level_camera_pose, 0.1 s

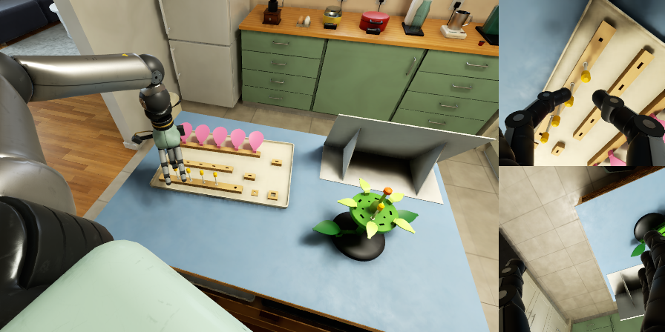R 540 234 54, 0 100 0, -83 0 55, 126, tips 0 -75 145, 23 74 147, 0 74 147, -23 74 147. L -249 594 563, 0 100 -2, -27 2 96, 23, tips 0 21 145, 23 -102 129, 0 -20 147, -23 -102 130. Base. Head 34 48. Camera 716, 0 74 67, 100 0 0
R635559264500600500417500555126t500500500i500500500m500500500r500500500 L438649391500600498473502596023t500500500i500500500m500500500r500500500 B500500500 E500500

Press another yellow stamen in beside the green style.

L435650392499600499470501595023r500499499
